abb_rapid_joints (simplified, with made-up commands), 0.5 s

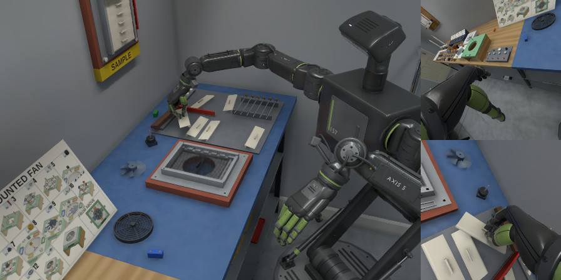R joints 93 87 -97 75 89 -60 2, 430 -617 886, -18 3 -98, 96 -23 -18, 0, tips 15 40 124, 24 54 125, 6 54 125, -9 40 59, -21 40 53. L joints 95 66 -72 124 74 -88 57, 441 251 1033, 0 0 -100, -100 0 0, 96, tips 15 12 123, 21 -106 124, 4 -106 125, -13 -107 122, -28 -104 102. Torso joints 357. Base. Camera 885 783 1744, -32 -76 -56, -91 41 -3
T_ROB_R: MoveAbsJ [93.3,86.7,-96.8,75.2,89.5,-60.0,2.3], v10, fine, tool0;
T_ROB_R: g_MoveTo 0.0;
T_ROB_R: Set_thumb [15.0,39.7,123.9];
T_ROB_R: Set_index [24.2,53.9,125.0];
T_ROB_R: Set_middle [6.0,54.1,125.3];
T_ROB_R: Set_ring [-9.4,39.9,59.0];
T_ROB_R: Set_little [-21.2,40.1,53.4];
T_ROB_L: MoveAbsJ [95.3,65.7,-71.5,124.4,73.7,-88.3,56.8], v10, fine, tool0;
T_ROB_L: g_MoveTo 96.0;
T_ROB_L: Set_thumb [15.1,12.0,123.1];
T_ROB_L: Set_index [21.1,-105.7,124.2];
T_ROB_L: Set_middle [4.0,-106.2,125.3];
T_ROB_L: Set_ring [-12.5,-106.9,121.5];
T_ROB_L: Set_little [-28.1,-104.4,102.2];
Set_torso [356.8];
Set_base [0.0,0.0,0.0];

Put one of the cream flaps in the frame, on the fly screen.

T_ROB_R: MoveAbsJ [91.4,90.1,-94.1,88.1,102.3,-59.1,-27.1], v200, fine, tool0;
T_ROB_R: Set_thumb [16.1,53.1,119.2];
T_ROB_R: Set_index [22.0,48.1,122.6];
T_ROB_R: Set_middle [5.3,47.2,122.2];
T_ROB_R: Set_ring [-10.4,40.8,57.1];
T_ROB_R: Set_little [-21.3,41.5,50.7];
Set_base [-0.1,0.0,0.0];
